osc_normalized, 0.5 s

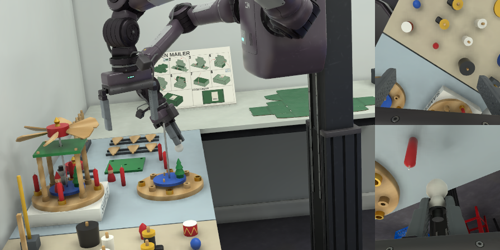R 334 -255 96, -39 23 -89, -54 -84 2, 20. L 505 270 320, 0 0 -100, 93 36 0, 110. Base. Camera 558 1578 649, -13 -96 -26, -98 16 -9

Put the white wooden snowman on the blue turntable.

[0.321, 0.626, 0.038, 0.041, 0.005, -0.406, 1.00, -0.001, 0.002, 0.000, 0.000, 0.000, 0.000, -1.00, 0.000, 0.000, 0.000]
